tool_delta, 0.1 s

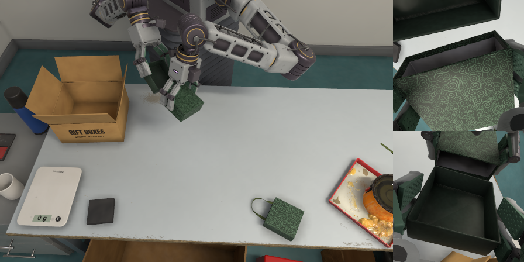R -135 651 702, 31 70 -64, -67 -32 -67, 88. L -65 694 612, -21 95 -21, 62 30 73, 97. Camera 968, -1 82 57, 100 1 0

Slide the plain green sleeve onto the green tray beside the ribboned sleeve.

R502499500500500500496 L500500500500500500494
